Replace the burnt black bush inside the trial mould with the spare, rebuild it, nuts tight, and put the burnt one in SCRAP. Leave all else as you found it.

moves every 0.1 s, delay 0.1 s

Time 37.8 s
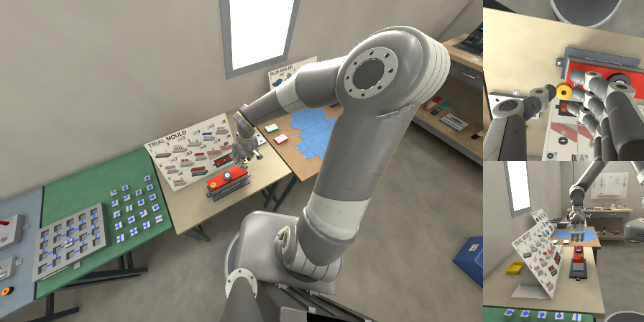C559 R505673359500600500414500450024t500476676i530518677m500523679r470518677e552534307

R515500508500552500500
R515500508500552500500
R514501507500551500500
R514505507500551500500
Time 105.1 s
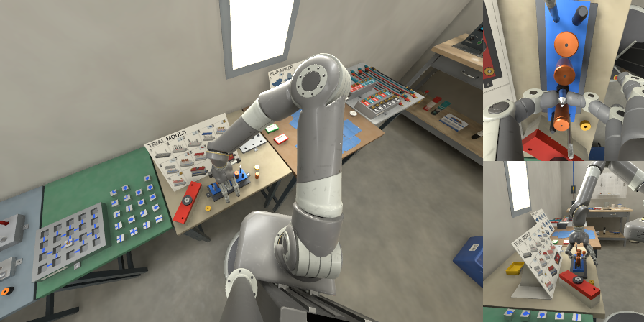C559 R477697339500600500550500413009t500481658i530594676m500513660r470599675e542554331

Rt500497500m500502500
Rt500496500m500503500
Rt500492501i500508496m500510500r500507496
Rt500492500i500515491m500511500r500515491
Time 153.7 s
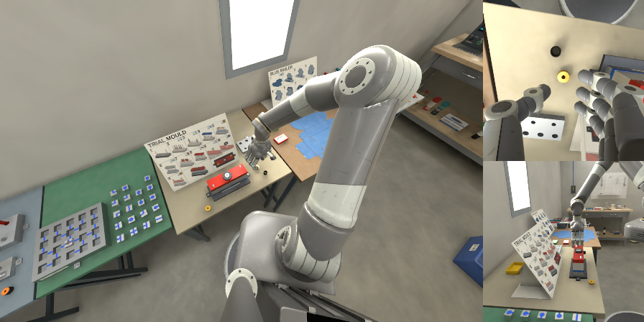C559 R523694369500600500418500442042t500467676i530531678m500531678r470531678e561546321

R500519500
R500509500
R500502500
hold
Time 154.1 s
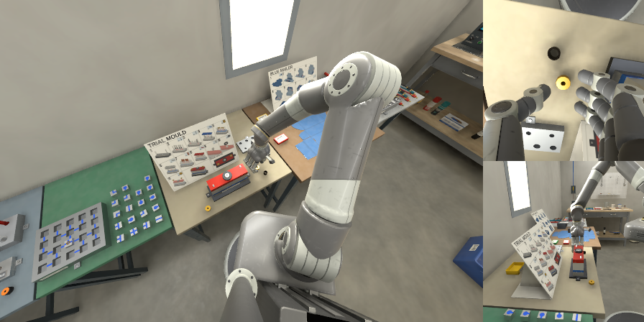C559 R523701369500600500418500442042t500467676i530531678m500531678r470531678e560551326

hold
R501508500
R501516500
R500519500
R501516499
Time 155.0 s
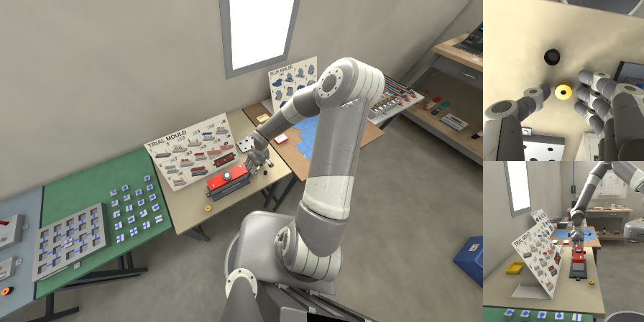C559 R523709369500600500418500442042t500467676i530531678m500531678r470531678e558555331

Rt500508500i500493500m500493500r500493500
Rt500504499i500498500m500498500r500498500
Rt500509498i500495499m500495499r500495499
Rt500514496i500493498m500493498r500493498
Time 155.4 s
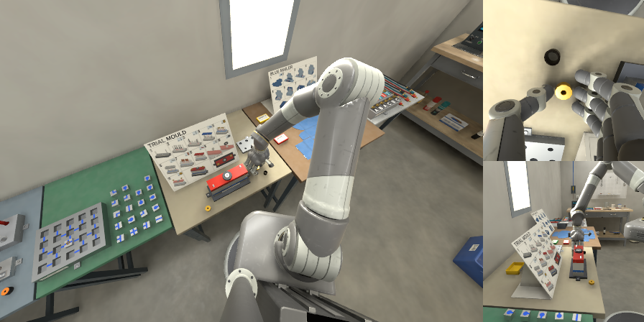C559 R523709369500600500418500442032t500472676i530527678m500527678r470527678e558555331

Rt500513496i500492498m500492498r500492498
Rt500510497i500494499m500493499r500494499
Rt500508497i500495499m500490498r500496499
Rr500497500
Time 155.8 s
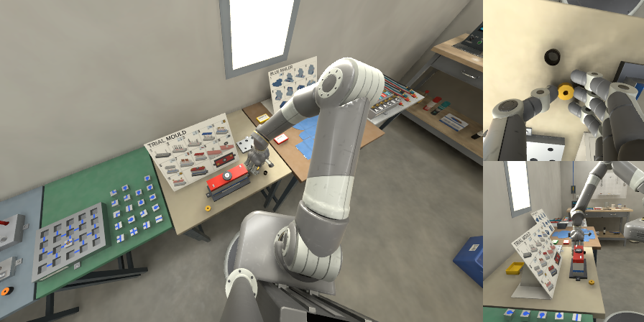C559 R523709369500600500418500442023t500480674i530519676m500526678r470520676e558555331

Rt500507498m500488497r500497500
Ri500498500
Rt500508498m500488497
hold
Ri500499500m500487497r500499500
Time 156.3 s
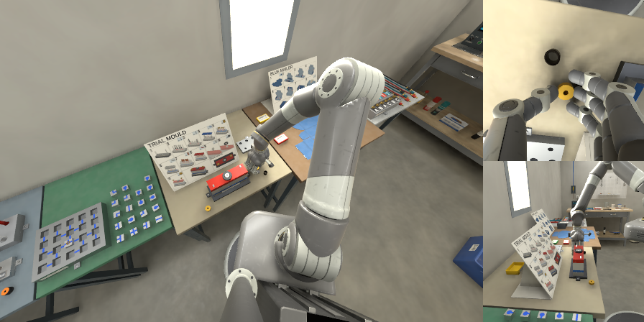C559 R523709369500600500418500442023t500480674i530516676m500526679r470516676e558555331

hold
Rt500507498
R500501500t500506498m500489497
Rt500505499i500501500m500490497r500501500
Rt500504500i500502501r500502501
Rt500503500m500491498
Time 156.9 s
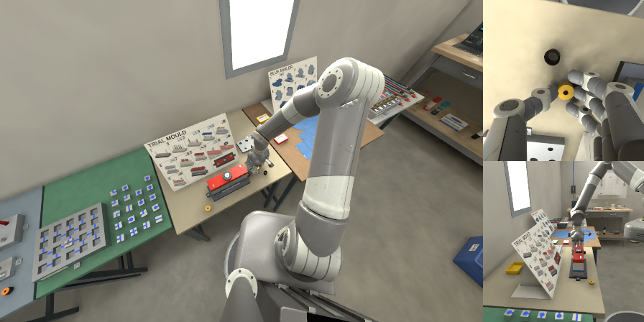C559 R523709369500600500418500442023t500480675i530515676m500526679r470516676e558555331

Ri500502501r500502501
R500498500t500503499i500502501m500493499r500502501
R500491500t500502499r500502500
R500479500t500501499i500502500m500494498r500502500
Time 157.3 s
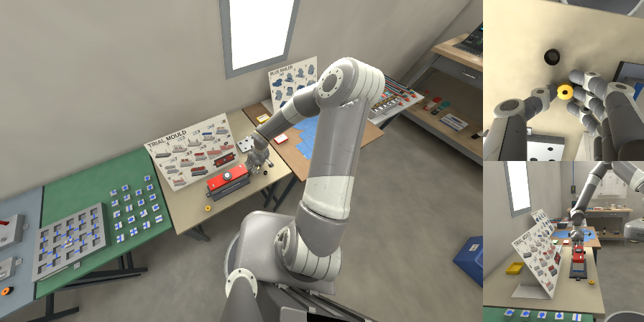C559 R523709369500600500418500442024t500478676i530517677m500525679r470518677e558555331

R500465500i500502500m500495498r500502500
R498457499500497501500t500501500
R495454497499491501500t500503499m500495498
R490456494499483500500t500506498i500499500m500493498r500499500
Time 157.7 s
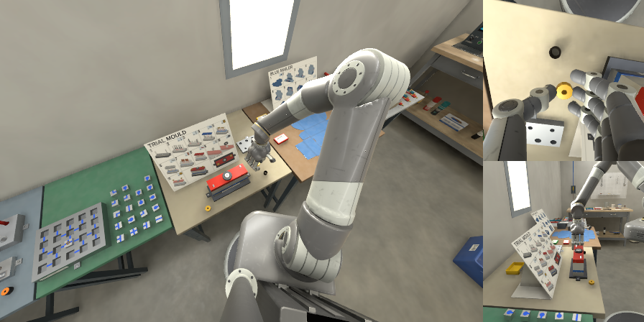C559 R523695369500600501419500441024t500477676i530519677m500524678r470520677e561547322

R484460492500474500500t500509497i500497499m500493498r500497499
R478469489500465500500t500510497
R473480487499458500500t500508497m500492498
R470490486499454500500t500507498r500499500
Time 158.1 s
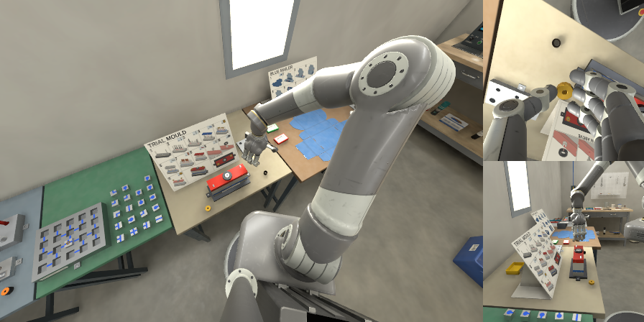C559 R516677365500600501448500415023t500478675i530518677m500525678r470518677e563539312

R470497485500452500500t500505499m500492498
R472499486500455500500t500504499i500501501r500501501
R476500488500462500500t500503499
R482503492500472500500t500502499m500493498r500502501
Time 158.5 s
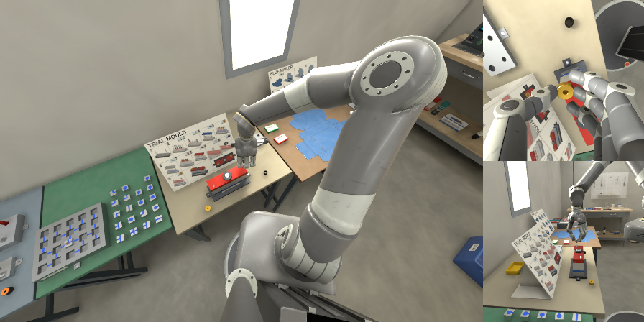C559 R503674359500600500517500401023t500479676i530517677m500525679r470518677e562540314

R490506495499484500500t500501499i500501500
R496505497499493501500i500502500m500494498r500502500
R499502499t500501499
Rt500503499i500501500
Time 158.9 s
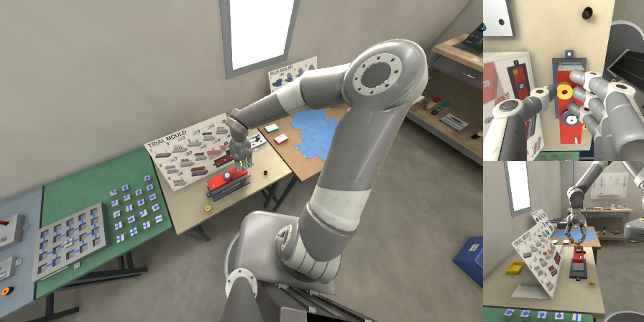C559 R498676356500600499545499411024t500477676i530518677m500525679r470519678e561542317

R500500500t500506499i500499500m500493499r500499500
Rt500510497i500496499m500492498r500497499
R501502500t500511496m500490497r500496499
R501505498501500500500t500508497m500491497
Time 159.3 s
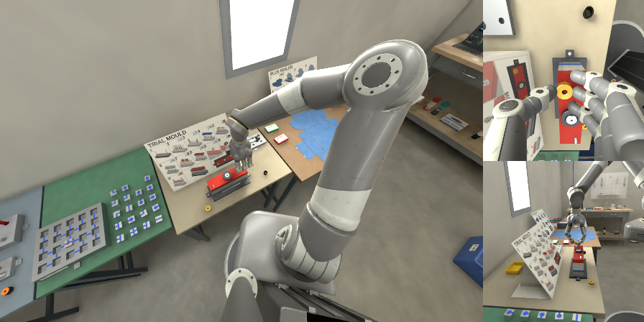C559 R498677356500600499545500411023t500478676i530519677m500525679r470519677e562542317

R500507498t500505498i500499500r500499500
R500507499t500503500i500501501m500492498r500501501
R500506499t500502500i500502501r500502501
R500503499t500501500m500493498r500502501
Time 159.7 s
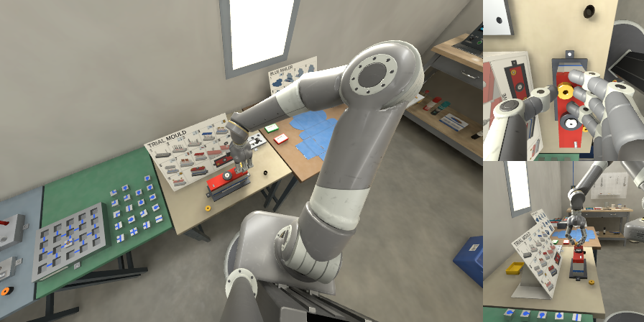C559 R498679356500600500545500411023t500479675i530516677m500525679r470517677e561543318

Ri500502500r500502500
Rt500502499m500495499
Rt500502499i500502500r500502500
R500501500500512500500
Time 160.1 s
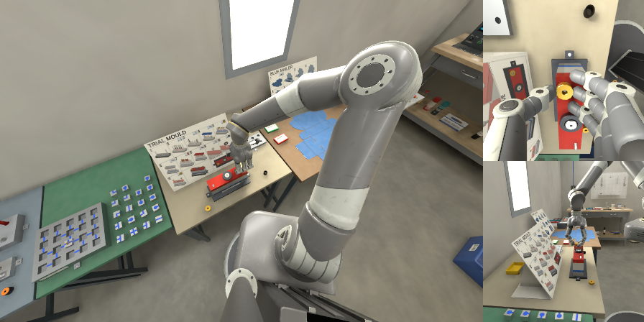C559 R498680355500600500545500411024t500477676i530519677m500524678r470519677e561543319

R500501500500533500500t500504499i500499500m500494499r500499500e482491493
R500501500500548500500t500506498m500493498
R500501500500552500500t500508498i500497499m500492498r500497499
R501501500500553500500t500507498
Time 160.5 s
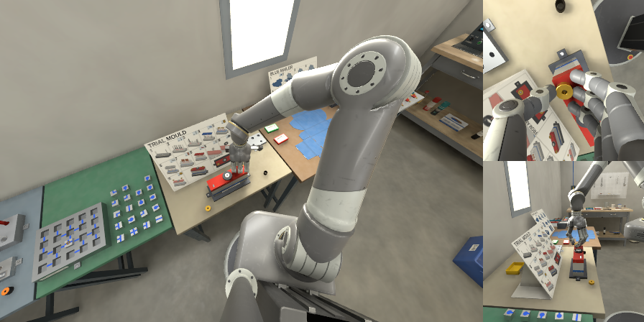C559 R498680356500600501492501400024t500477676i530518677m500524678r470519677e555540316

R501500500500554500500t500506498i500499500m500493498r500499500
R501500500500554500500t500504498i500501500m500493498r500501500
R501501500500555500500t500504499m500494499
R501500500500555500500t500503499
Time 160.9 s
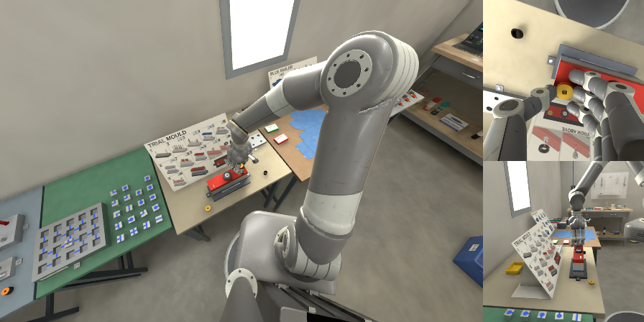C559 R499680356500600500421500439023t500478675i530517677m500524679r470518677e548537312

R501500500500554500500t500505499m500493498
R501501500500554500500t500506498i500499500m500492498r500499500
R501501499500555500500
R500500499500555500500
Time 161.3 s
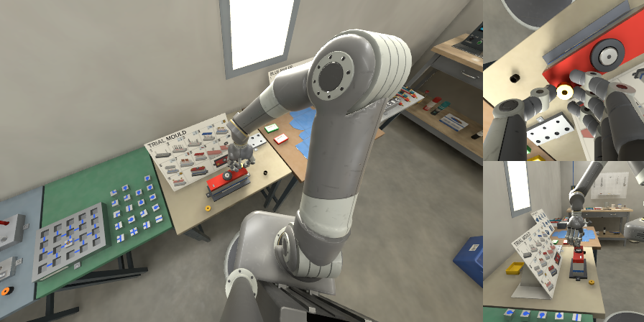C559 R499680356500600500402500520023t500478676i530518677m500524679r470518677e541535309

R500500499500555500500t500505499m500493498
R500501500500555500500i500501500r500501500
R500500500500555500500t500504499
R500500499500554500500
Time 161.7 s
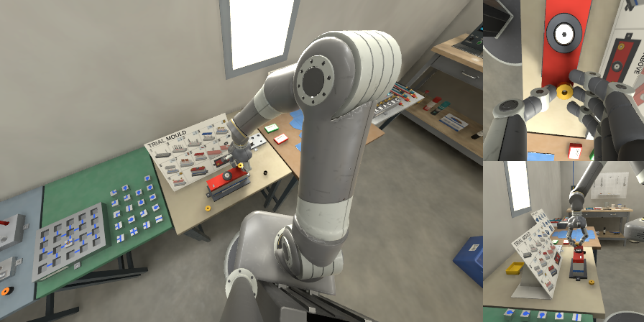C559 R499680355500600500451500587023t500477676i530517677m500524679r470518677e535533306

R500501499501554500500t500504499m500494499
R500501500501555500500
R499500500500555500500m500494498
R499501500500554500500
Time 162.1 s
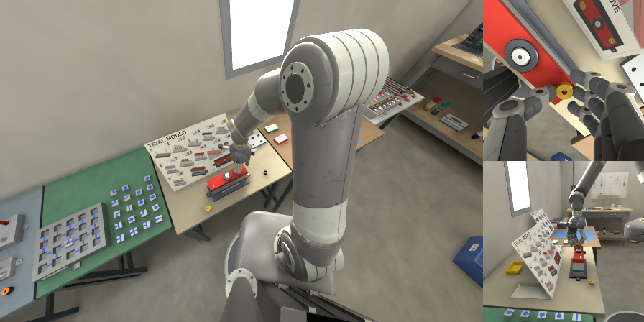C559 R499680355500600500533500594024t500477676i530518677m500524679r470519677e529533303

R499501500500554500500
R499500500500555500500
R499501500500555500500t500505498
R500501501500556500500
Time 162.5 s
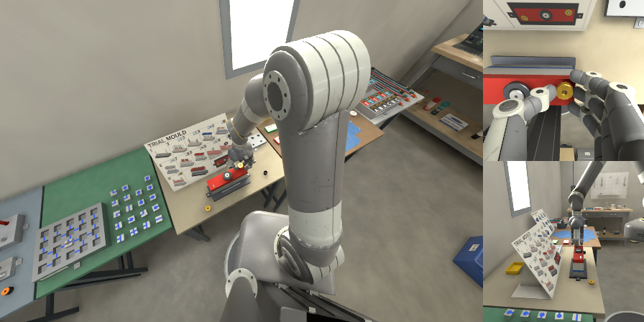C559 R498680355500600500593500537024t500477676i530518677m500524678r470519677e522533300

R500500501500555500500
R500500501500547500500t500506498i500499500m500493498r500499500
R500500501500533500500t500504499m500495499
R500499500500509499500t500501500i500499500m500499500r500499500
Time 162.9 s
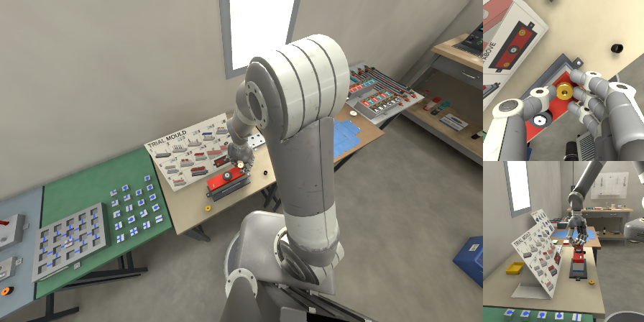C559 R498680355499600500593500462024t500477676i530518677m500524678r470518677e516533297

R501498500500484499500t500499500i500502500m500501500r500502500
R502499500500461500500t500497500i500504500m500502500r500504500
R501499500500447500500t500496500i500505500m500503500r500505500
R501500500500444500500t500494499i500507500m500505499r500506500
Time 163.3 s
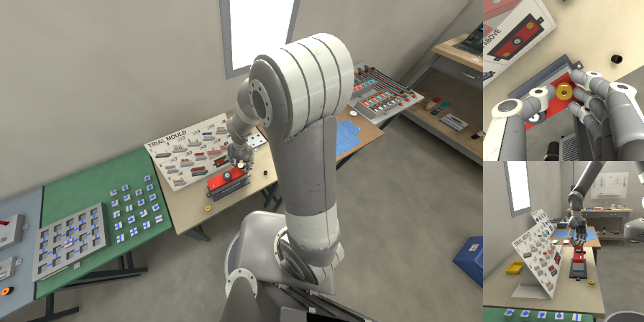C559 R498680355500600500600500497028t500475676i530520677m500526679r470520677e517533298

R501500500500445500500t500493500i500508501r500507501
R501500500500446500500t500495500m500502500r500506501
R500499500500445500500i500505501
R500499500500445500500t500499500r500503500
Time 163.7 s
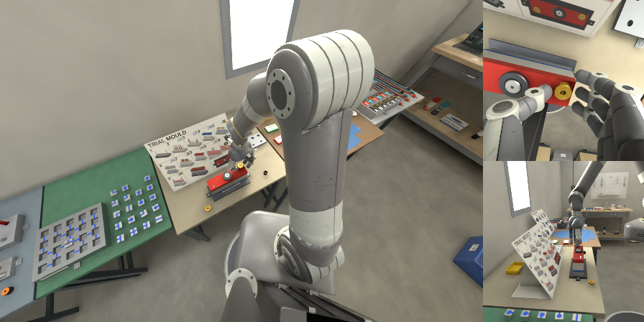C559 R499680355500600500568499574038t500469676i530527678m500530678r470527678e523532300

R500500500499446500500
R500500500499446500500r500501500
R500500500500445500500m500500499
R500500499500445500500
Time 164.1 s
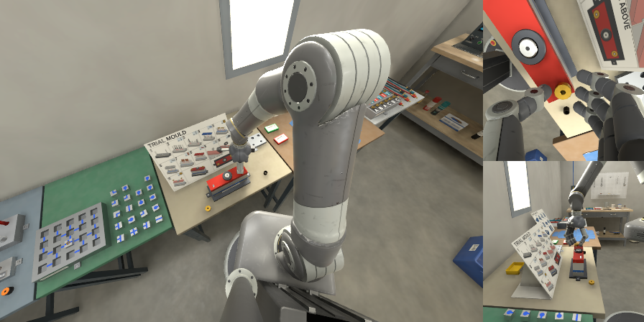C559 R498680355500600500489500599038t500468676i530529678m500530679r470529678e529533303

R500500500499446500500
R501500500499446500500
R501500500500446500500
R500500500500446500500
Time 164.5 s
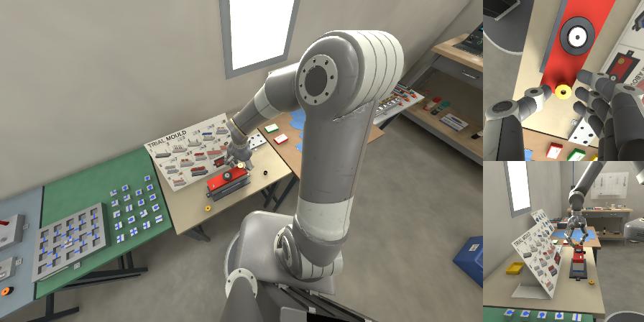C559 R499680355500600500418500557038t500468676i530529678m500530678r470529678e536533306

R500500500500445500500e518504509
R500500500500445500500
R501500500500446500500
R500500500500446500500
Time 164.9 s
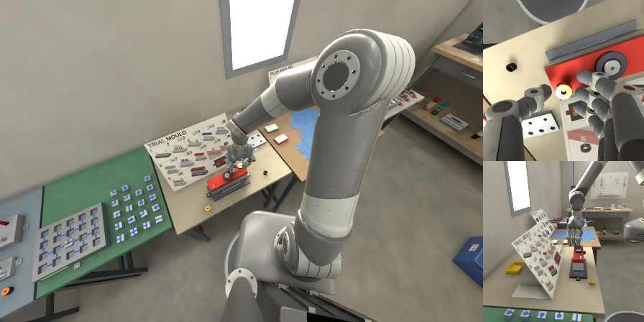C559 R498680355500600500403500475038t500468676i530529678m500530678r470529678e543535309

R500500500500445500500
R500500500500446500500t500505500i500495500m500494500r500496500
R500500500500447500500m500491500
R500500500500448500500t500505500i500495500m500496500r500496500
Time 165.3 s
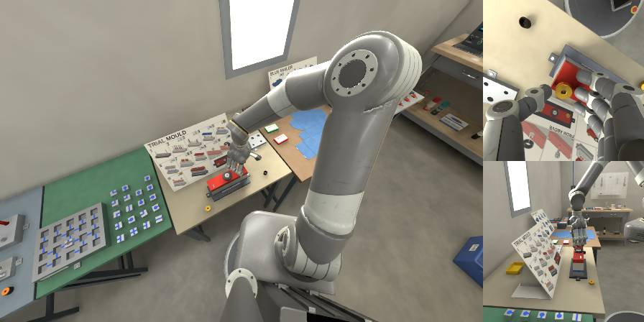C559 R499680355500600500454500411035t500470676i530528678m500527678r470528678e550537313

R500500500500448500500t500505500i500495500m500496500r500496500
R500501500500450499500t500505500i500496500m500501500r500496500e527516515
R500502500500461500500r500496500e530520517
R501502501500477500500t500503499i500499500m500499500r500500499
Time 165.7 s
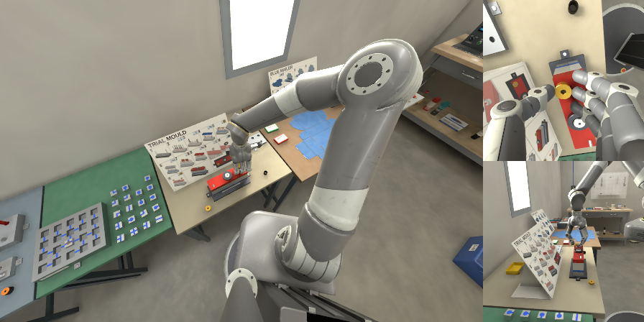C559 R498680355500600500529500404027t500475676i530522678m500524678r470523678e559542318

R500501499500502500500t500508497i500497499m500495499r500498499
R499500498500527500500t500514494i500494497m500491497r500495498
R500500499500543500500t500515494i500493497m500491497r500494498e477487489
R500500499500551500500t500516494i500494498m500490497r500494498e472484486
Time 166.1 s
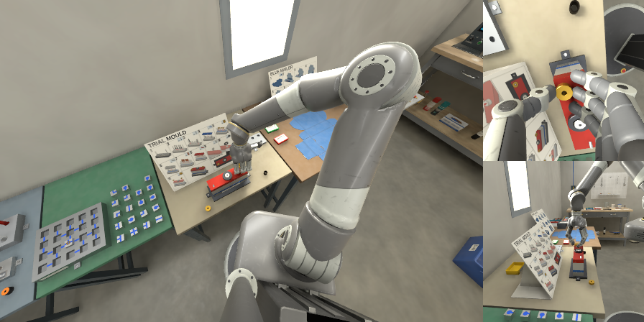C559 R499681355500600500515500401023t500477675i530518676m500524678r470520676e561544319

R500499498500553500500t500514495m500489497r500496499
R500499498500553500500
R499499498500554500500t500514495
R499499499500555500500m500488497
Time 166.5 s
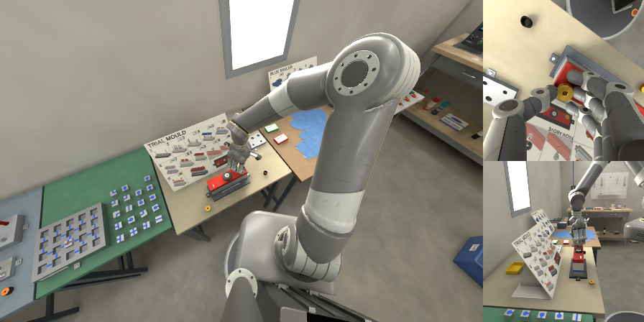C559 R499680355500600500439500421023t500479675i530513675m500524678r470515675e551539314

R499499499500555500500t500512496m500489497r500500501
R498499499500556500500t500511496i500500501r500501501
R498500500501556500500t500510497i500501501
R498499500501556500500t500509497i500502501m500490498r500502501
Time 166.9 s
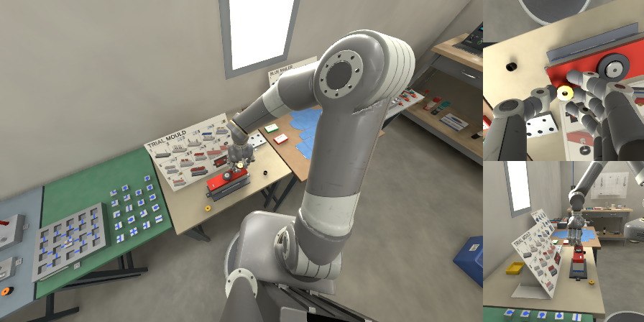C559 R499680355500600500400500494023t500478675i530514675m500524678r470515676e544536311

R498499500500556500500t500507498i500502501m500492498
R498500501500555500500t500506498i500503501m500493498r500503501
R499500501501555500500
R499500501501556500500t500505498
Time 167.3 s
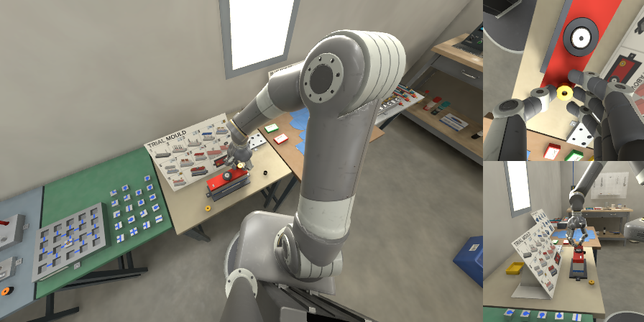C559 R499680355500600500429500571023t500477675i530516677m500524678r470517677e538534308

R499500502500556500500i500502500r500502500
R500500502500555500500i500501500
R500500501501555500500t500508498i500499500r500499500
R500500501501555500500t500511496m500492498
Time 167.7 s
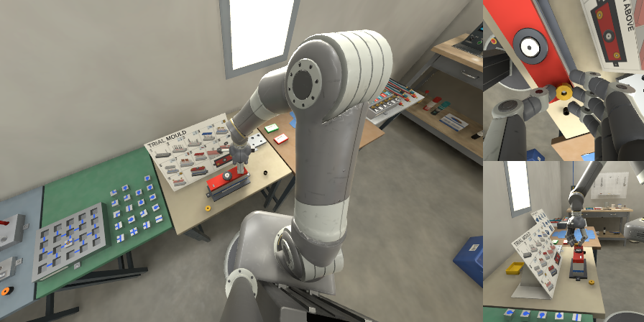C559 R498680355500600500508500600024t500476676i530518677m500523678r470519677e531533305

R501500501500555500500t500512496i500497499m500491498r500497499
R501500501500555500500
R501500501501555500500t500510497i500499500r500499500
R501500501501556500500t500508497m500492497
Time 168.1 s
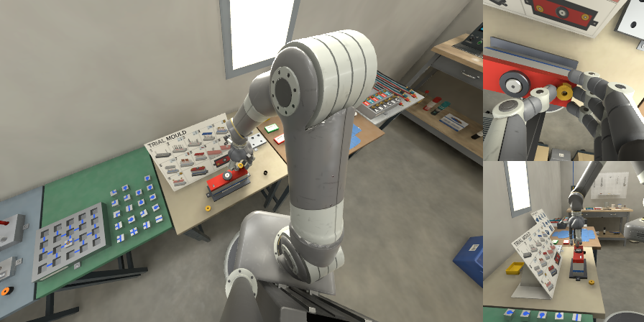C559 R498680355500600500580500560023t500478675i530515676m500524678r470517676e525533302

R502500501500557500500t500507498m500493498
R502500501500557500500t500503499m500497499
R502500500500557500500t500500499m500501500r500500499
R501500500500540500500t500499500i500502500m500502500r500502500
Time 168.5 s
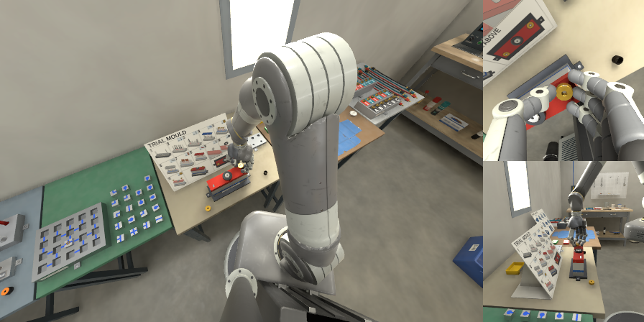C559 R498680355500600500597500476024t500477676i530515677m500524678r470517677e519533298

R501500500500516500500t500498500i500503500m500503500r500504500
Rt500497500i500505500m500504500r500505500
Rt500493500i500510501m500505500r500508501
Rt500492500i500510501m500503500r500508501
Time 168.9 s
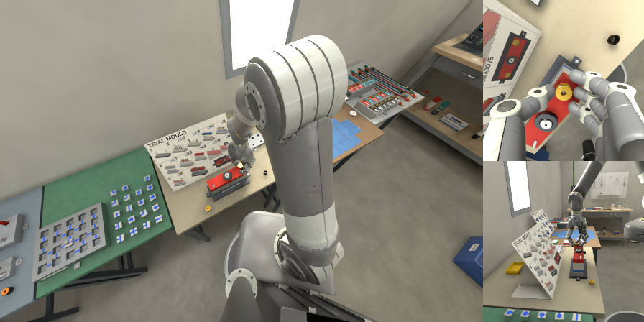C559 R498680355500600500588500452031t500474676i530519677m500528678r470521676e516533297

Rt500494500i500508501r500507501
Rt500498500i500505501
R500499499500486500500r500503501
R500498500500463500500
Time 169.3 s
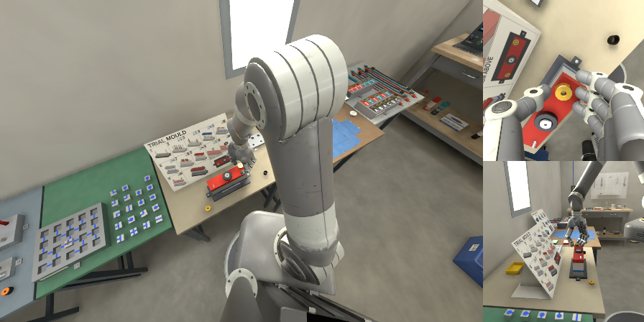C559 R498680355500600500589500455039t500468676i530528678m500530678r470528677e516533297

R501498500500448500500i500501500
R501499500500445500500
R500500500500445500500
R499500500500445500500
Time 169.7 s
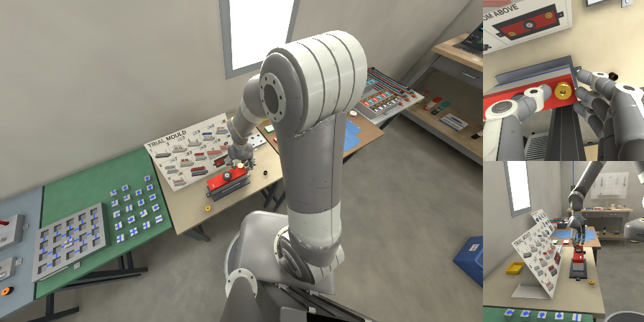C559 R499680355500600500595500531039t500468676i530529678m500530678r470529678e521532299

R500500500500445500500
R500499500500446500500
R500499500500446500500
R500500500500445500500e517501508
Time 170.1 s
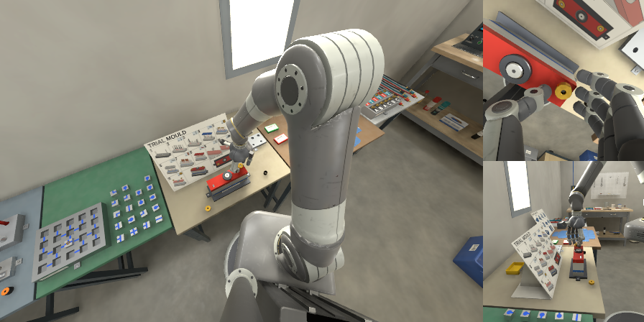C559 R498680355500600500539499592039t500468676i530529678m500530678r470529678e527532302

R501500500500446500500
R501500500499446500500
R500500499499446500500
R500500500500445500500
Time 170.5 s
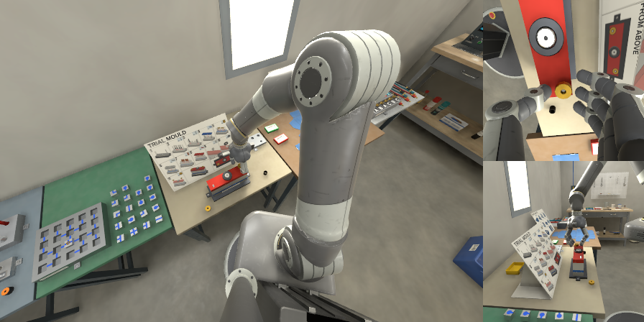C559 R498680355500600500456500590039t500468676i530529678m500530678r470529678e534533305

R500500500500445500500
R500500500500446500500
R500500500500446500500
R501500500500446500500
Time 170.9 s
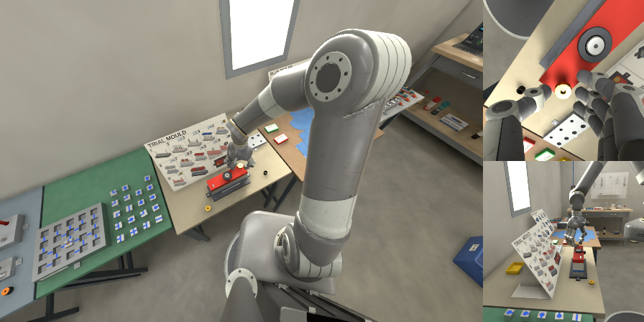C559 R498680355500600500404500526039t500468676i530529678m500530678r470529678e540534308

R501500500500446500500
R500500500500445500500
R500500500500445500500i500499500m500498500r500499500
R500500500500447500500t500505500i500495500m500494500r500495500
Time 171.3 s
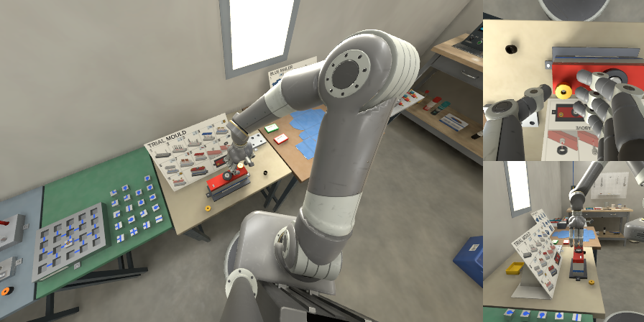C559 R499680355500600500417500444039t500468676i530529678m500530678r470529678e547536311

R500500500500448499500
R500500500500448500500t500505500i500495500m500494500r500495500
R500501500500448500500t500505500i500495500m500495500r500495500
R501501500500450500500t500505500i500496500r500496500e524514513
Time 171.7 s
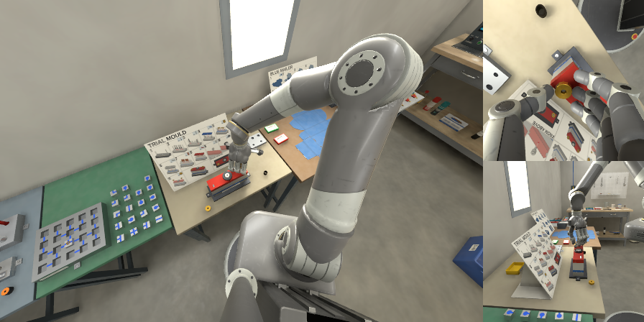C559 R499680355500600500484500401028t500472676i530524678m500524678r470524678e554539315

R500501500500455500500t500501500i500499500m500498499r500499500
R500502501500467500500t500507498i500498499m500495498r500498499
R499502499500491500500t500513495i500495498m500491497r500495498
R499501499500516500500t500515494i500493498m500490497r500493498
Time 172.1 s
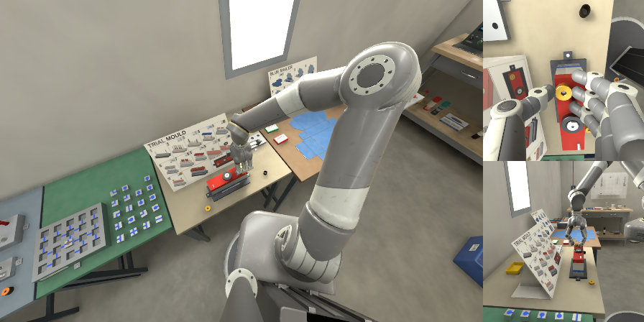C559 R498680355500600500540500409025t500475676i530521678m500523678r470521678e561544319

R500500499500536500500t500516494i500493498m500488497r500493498e482489491
R500500499500548500500
R500499499500553500500t500514495i500497499m500487496r500497499
R500499499500554500500t500512496i500499500r500499500
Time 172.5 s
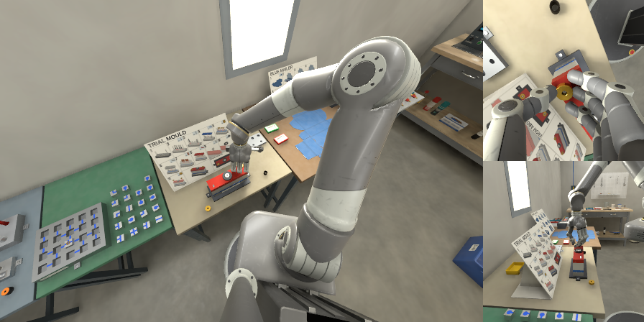C559 R499681356500600500484500401023t500478675i530514676m500524678r470514676e556541316

R499500499500554500500t500510497i500501501m500488497r500501501
R499500499500555500500t500508498i500502501m500490498r500502501
R499500499500555500500t500507498i500502501m500491498r500502501
R499500500501555500500t500507498i500502501r500502501
